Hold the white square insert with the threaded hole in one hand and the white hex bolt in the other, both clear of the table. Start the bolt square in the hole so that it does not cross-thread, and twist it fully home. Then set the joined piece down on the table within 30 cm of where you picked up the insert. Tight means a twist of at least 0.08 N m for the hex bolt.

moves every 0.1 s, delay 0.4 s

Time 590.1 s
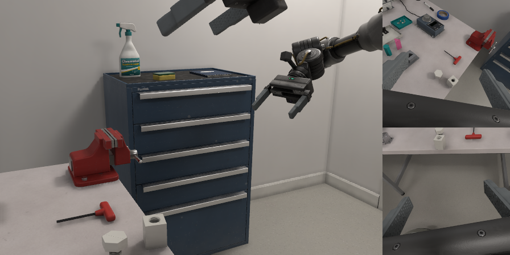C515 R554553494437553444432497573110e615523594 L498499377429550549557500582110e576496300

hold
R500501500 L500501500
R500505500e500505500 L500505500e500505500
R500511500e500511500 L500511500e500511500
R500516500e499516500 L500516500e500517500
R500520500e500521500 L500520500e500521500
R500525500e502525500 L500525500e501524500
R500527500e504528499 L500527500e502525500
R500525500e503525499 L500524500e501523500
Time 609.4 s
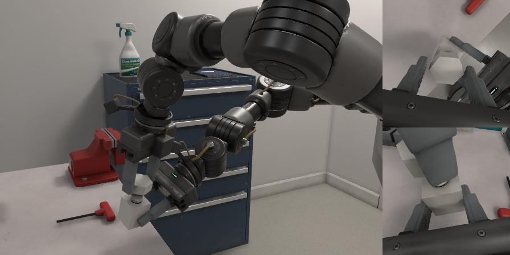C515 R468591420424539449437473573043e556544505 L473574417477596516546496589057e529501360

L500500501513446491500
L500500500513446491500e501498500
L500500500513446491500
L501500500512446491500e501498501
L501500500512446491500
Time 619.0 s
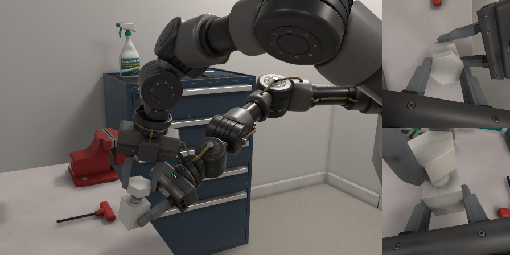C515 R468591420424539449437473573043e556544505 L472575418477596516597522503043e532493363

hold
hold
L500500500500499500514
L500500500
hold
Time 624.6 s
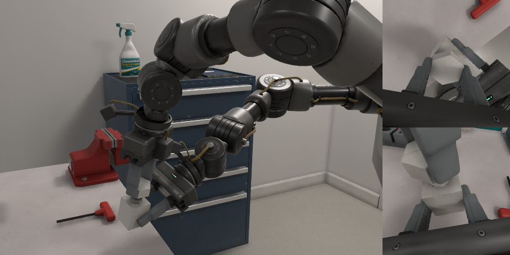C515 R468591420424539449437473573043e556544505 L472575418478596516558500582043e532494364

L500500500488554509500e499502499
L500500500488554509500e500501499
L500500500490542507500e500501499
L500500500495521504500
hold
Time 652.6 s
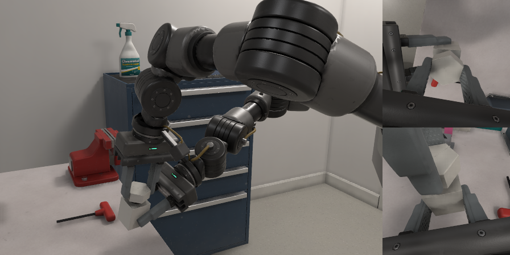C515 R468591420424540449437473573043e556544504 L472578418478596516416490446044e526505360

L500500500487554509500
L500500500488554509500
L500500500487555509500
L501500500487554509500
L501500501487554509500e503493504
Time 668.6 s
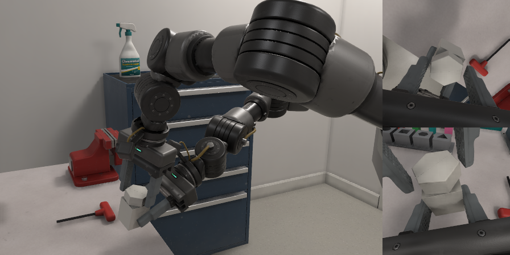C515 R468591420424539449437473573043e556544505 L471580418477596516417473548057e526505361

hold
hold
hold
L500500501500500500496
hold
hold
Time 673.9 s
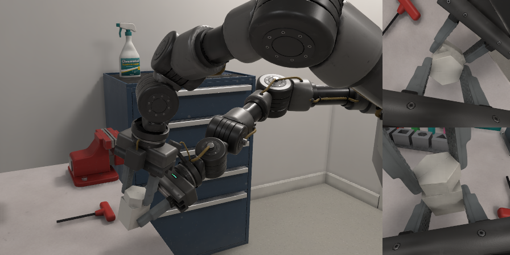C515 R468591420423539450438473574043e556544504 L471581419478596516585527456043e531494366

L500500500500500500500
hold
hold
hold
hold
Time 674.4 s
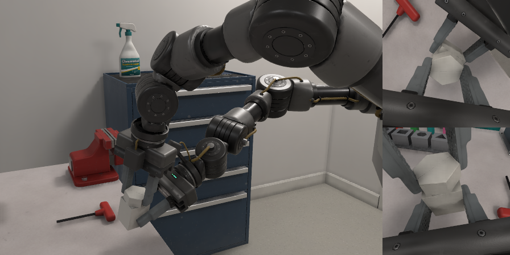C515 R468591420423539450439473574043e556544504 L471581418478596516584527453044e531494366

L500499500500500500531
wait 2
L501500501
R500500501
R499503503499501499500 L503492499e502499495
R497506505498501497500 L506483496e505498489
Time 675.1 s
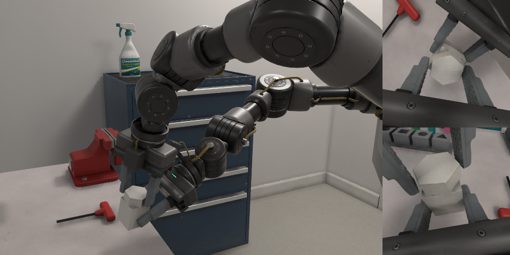C515 R468591420423539449438473573043e556544504 L471581418478596517585527454066e531494366

R497509505496500494500 L510474492503500503500e512495476
R499511504494499492500 L514469488507501507500e521494462
R499511503493500491500 L520470482510501509500e528499447
R500511501493500491500 L524475477512501511500
R500511501494499492500 L526482474513501512500
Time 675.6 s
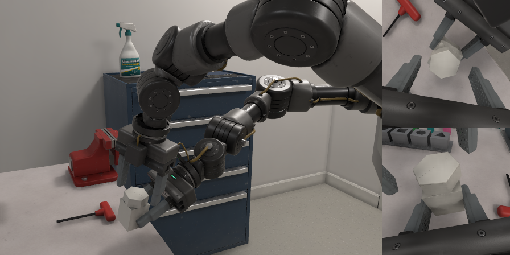C515 R467593421424540449438475574043e556545505 L472577418478596517584528454074e532494363

R500510501495499493500 L527489473512501511500
R501509500497500495500 L526494475511501510500
R501508500 L523496478510501509500
R500506500499500499500 L520497481509500507500
R500505501 L516498483507500506500
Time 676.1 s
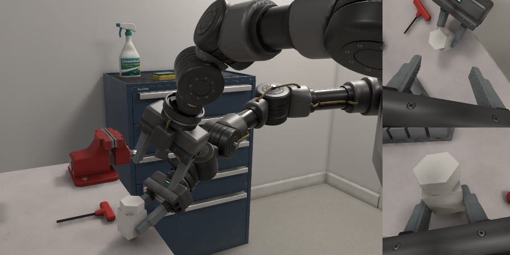C515 R467600422432546443434496575043e556551506 L484563406460584536576553461074e551500328

R500504501 L513499487506501505500
R500502501 L510500490504501504500
L506500495502500502500
hold
R500500501 L500499501500500500500
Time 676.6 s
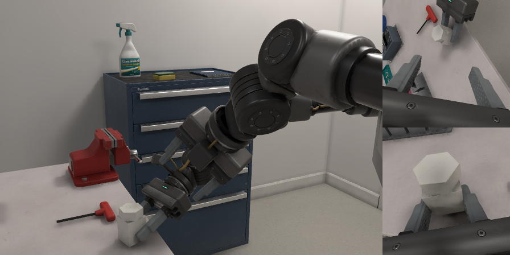C515 R467603422434547442434500575043e556554505 L495561395449570550566569471074e564522308

hold
R500500500500500500531
hold
hold
hold
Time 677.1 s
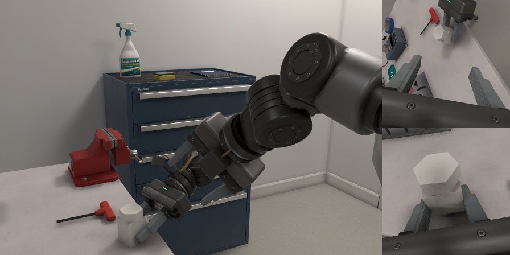C515 R467604422434547442434500575043e557554505 L497561393447567552564572473074e566527306

hold
hold
R501499500
R506497504501500499500
R511494510502500498500
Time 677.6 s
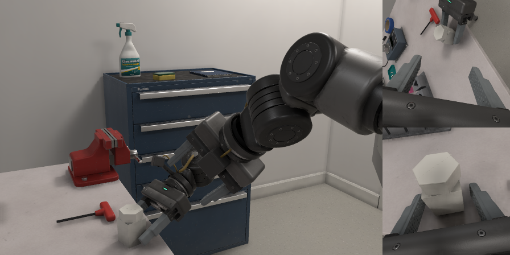C515 R467604422434547442434500575074e557554505 L497561393447567552564572473074e566526306

R516488516503500497500
R520484519504500496500
R522480519504500496500
R522478518504500495500
R519478516504500495500
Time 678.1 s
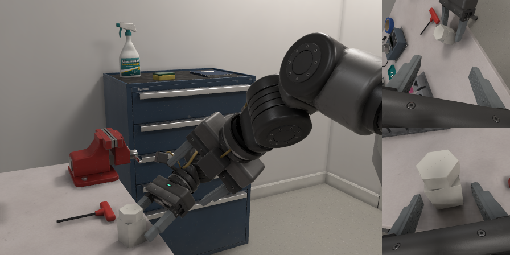C515 R470602425434549443434500575074e556551508 L497561393447567552564572473074e566526306

R515479513503500496500
R512481511503499496500
R510484509503499497500
R508487507502500497500
R506490505
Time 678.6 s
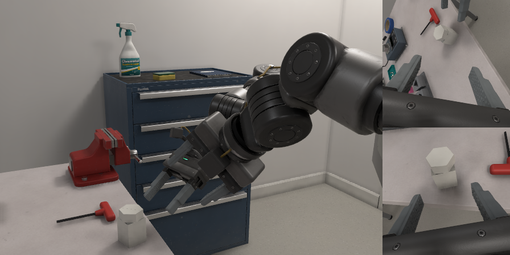C515 R481590435438559447435500576074e557535523 L497561393447567552564572473074e566526306

R503493503501500499500
hold
hold
hold
hold
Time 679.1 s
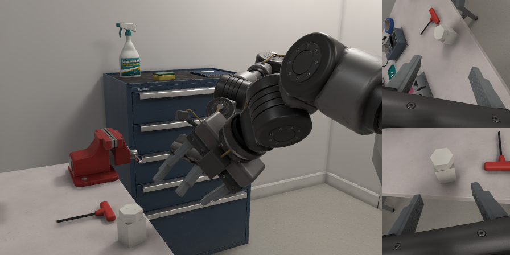C515 R485584439441563449434500575074e558528526 L497561393447567552564572473074e566526306

hold
hold
hold
hold
hold
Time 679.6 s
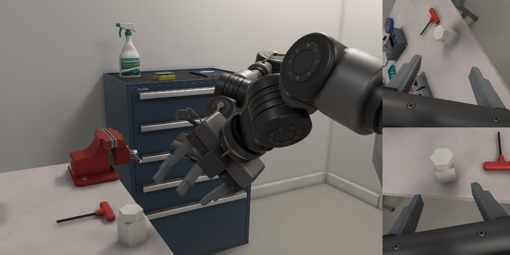C515 R485584438441563449434500575074e558528526 L497561393447567552564572473074e566526306

hold
hold
hold
hold
hold
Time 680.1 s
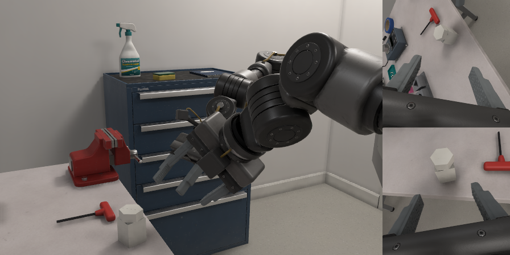C515 R485584438441563449434500575074e558528526 L497561393447567552564572473074e566526306

done
